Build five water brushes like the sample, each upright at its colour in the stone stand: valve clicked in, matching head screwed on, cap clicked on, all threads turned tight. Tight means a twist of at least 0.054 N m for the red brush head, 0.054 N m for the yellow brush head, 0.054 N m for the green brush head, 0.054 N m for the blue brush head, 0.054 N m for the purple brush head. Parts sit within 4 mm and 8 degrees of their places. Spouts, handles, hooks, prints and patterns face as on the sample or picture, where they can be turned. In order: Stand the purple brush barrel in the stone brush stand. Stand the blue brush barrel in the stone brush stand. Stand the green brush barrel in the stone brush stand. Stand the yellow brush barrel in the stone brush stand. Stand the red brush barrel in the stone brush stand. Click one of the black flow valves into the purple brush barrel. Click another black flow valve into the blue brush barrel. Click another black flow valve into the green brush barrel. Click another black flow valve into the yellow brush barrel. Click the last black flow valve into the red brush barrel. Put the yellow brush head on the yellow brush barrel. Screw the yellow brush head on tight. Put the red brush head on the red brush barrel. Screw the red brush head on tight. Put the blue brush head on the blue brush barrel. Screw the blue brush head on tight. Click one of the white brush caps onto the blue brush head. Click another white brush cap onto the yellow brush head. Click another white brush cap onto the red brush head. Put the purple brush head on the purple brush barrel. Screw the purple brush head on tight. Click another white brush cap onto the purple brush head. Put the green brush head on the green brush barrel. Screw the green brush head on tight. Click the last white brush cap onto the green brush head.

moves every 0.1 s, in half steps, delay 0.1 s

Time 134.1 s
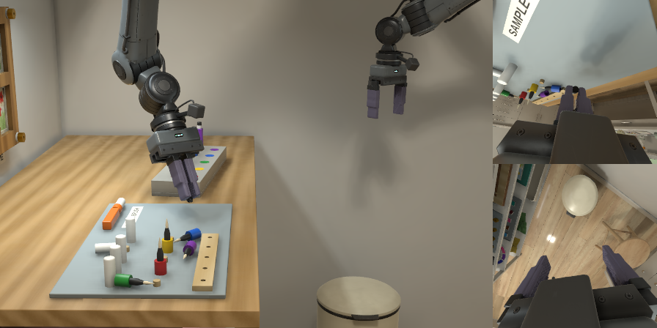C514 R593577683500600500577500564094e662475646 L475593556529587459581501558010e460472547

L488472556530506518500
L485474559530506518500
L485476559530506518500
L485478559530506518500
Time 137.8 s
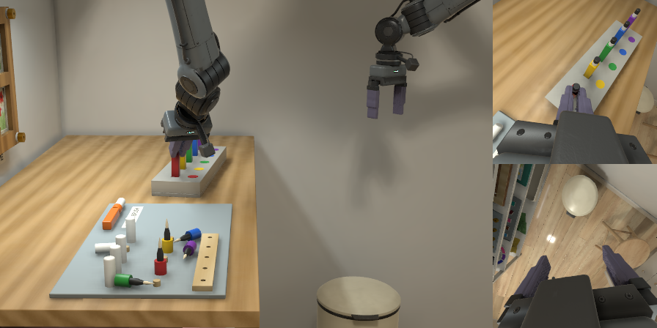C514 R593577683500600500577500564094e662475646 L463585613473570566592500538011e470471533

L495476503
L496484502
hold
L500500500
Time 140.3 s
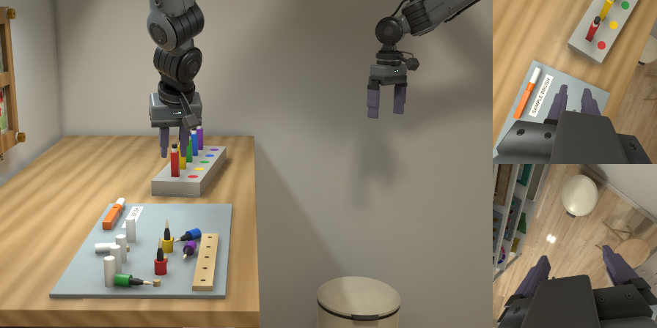C514 R593577683500600500577500564094e662475646 L465578574490590542597500522028e465445521

L504510394480512497500
L505512392480512497500
L507512391478510496500
L506514393478510496500
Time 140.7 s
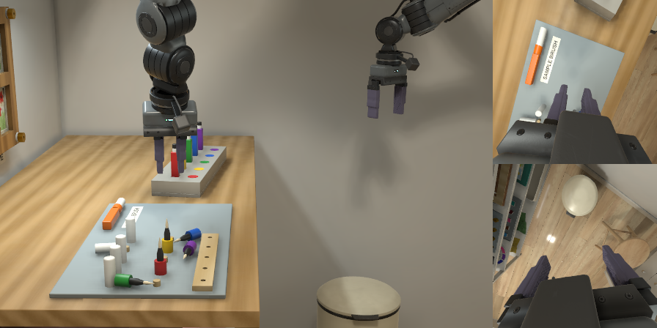C514 R593577683500600500577500564094e662475646 L467580551496596528599500514028e466439519

L505518392479512498500
L504524394477512498500
L507526400475512499500
L505528426478510500500
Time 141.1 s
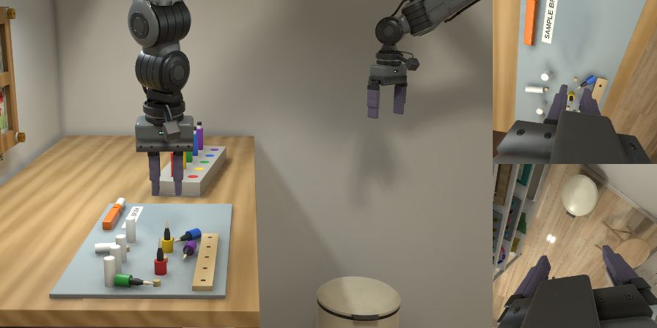C514 R593577683500600500577500564094e662475646 L468584530499599514600500506028e466439518

L502528452479508499500
L500518478488506499500
hold
hold
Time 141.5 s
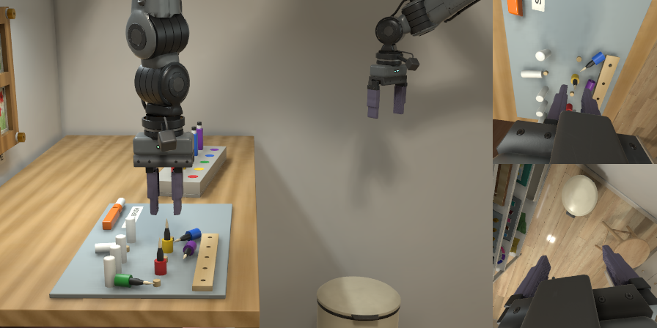C514 R593577683500600500577500564094e662475646 L468589518500600500600500500028e467444519

hold
hold
hold
L501528502e497530513
L502556504
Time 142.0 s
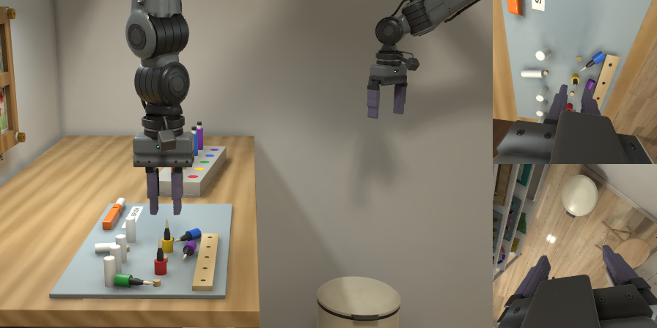C514 R593577683500600500577500564094e662475646 L468590518500600500600500500028e467443519

L501562506
L502552499
L499538498
L500526500
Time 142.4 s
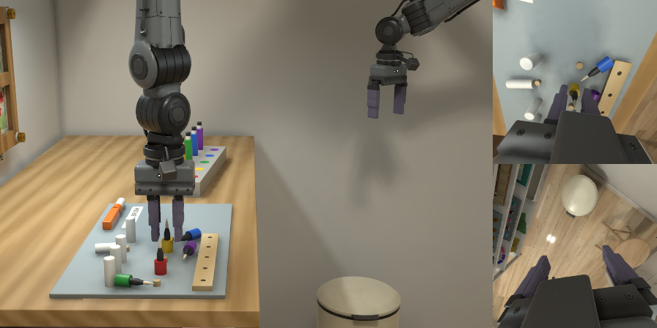C514 R593577683500600500577500564094e662475646 L468602518500600500600500500028e468456523

L500516500
L500510500
L500506500
hold
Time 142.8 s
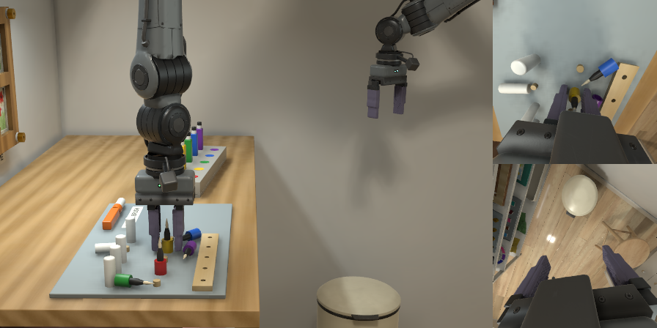C514 R593577683500600500577500564094e662475646 L469606518500600500600500500028e469460525

hold
L500500500500500500485
hold
L500500500
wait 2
